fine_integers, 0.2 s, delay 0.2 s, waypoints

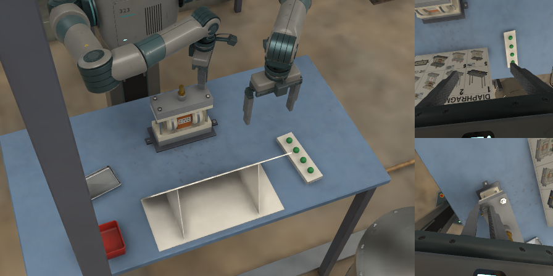R 433 104 1084, 0 0 -100, 82 -57 1, 22. L 700 196 1192, 0 0 -100, 0 100 0, 128. Base. Camera 1532 -394 2420, -53 26 -81, 39 92 3
43337,10387,108417,27819,14505,50,2204,69951,19645,119159,24,-31407,14,12800,0,0,0

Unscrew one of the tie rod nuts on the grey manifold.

43337,10387,108417,30910,5386,-21,2204,69971,19636,119110,22,-31412,-3,12800,21,25,2
